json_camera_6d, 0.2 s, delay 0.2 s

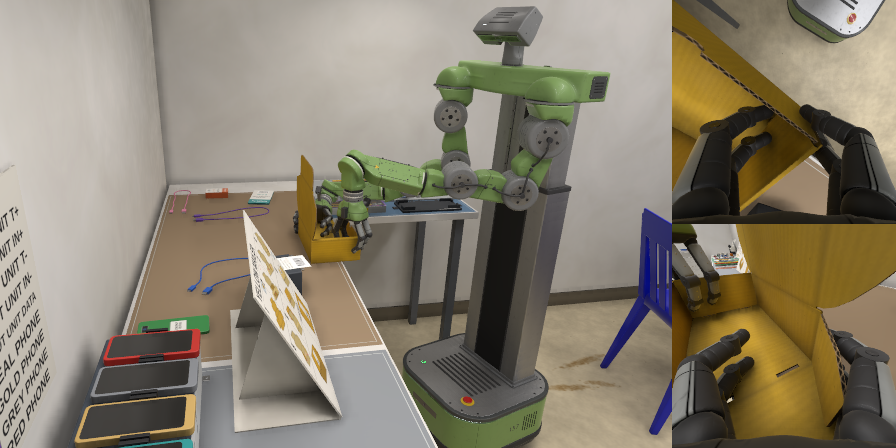R -89 13 1748, -27 55 -79, -96 -13 23, 74, tips 18 -46 147, 18 45 147, -18 45 146, -18 -46 146. L 47 67 1582, -2 94 35, 79 23 -56, 27, tips 19 24 145, 18 -19 144, -18 -22 145, -18 23 145. Base. Camera 1464, 3 -93 -35
{"right": {"position": [-0.089, 0.013, 1.748], "rotation": [-0.029, -0.822, -0.568, -0.964, -0.128, 0.235], "gripper": 0.074, "thumb": [0.018, -0.046, 0.147], "index": [0.018, 0.045, 0.147], "middle": [-0.018, 0.045, 0.146], "ring": [-0.018, -0.046, 0.146]}, "left": {"position": [0.047, 0.067, 1.582], "rotation": [0.610, -0.266, 0.746, 0.792, 0.232, -0.565], "gripper": 0.027, "thumb": [0.019, 0.024, 0.145], "index": [0.018, -0.019, 0.144], "middle": [-0.018, -0.022, 0.145], "ring": [-0.018, 0.023, 0.145]}, "base": [0.000, 0.000, 0.000]}

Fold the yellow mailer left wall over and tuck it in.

{"right": {"position": [-0.083, 0.034, 1.754], "rotation": [-0.003, -0.801, -0.599, -0.966, -0.153, 0.209], "gripper": 0.072, "thumb": [0.018, -0.046, 0.147], "index": [0.018, 0.043, 0.148], "middle": [-0.018, 0.041, 0.146], "ring": [-0.018, -0.061, 0.146]}, "left": {"position": [0.049, 0.072, 1.580], "rotation": [0.591, -0.273, 0.759, 0.806, 0.232, -0.544], "gripper": 0.003, "thumb": [0.019, 0.012, 0.142], "index": [0.018, -0.006, 0.141], "middle": [-0.018, -0.006, 0.140], "ring": [-0.018, 0.007, 0.141]}, "base": [0.000, 0.000, 0.000]}
